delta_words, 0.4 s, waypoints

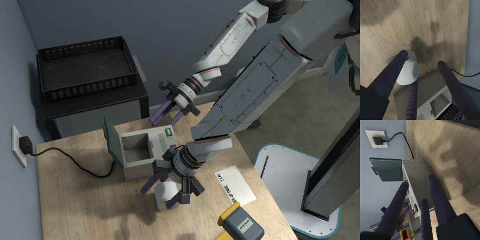R -39 740 606, -64 41 -64, -29 65 70, 50. L -22 744 376, -49 87 -12, -84 -50 -21, 76. Camera 1694, 4 76 65, 100 -5 0

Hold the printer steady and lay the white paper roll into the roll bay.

R right 1 down 5 tipaway 0 close 1 L left 1 up 1 away 2 tipaway 0 close 17
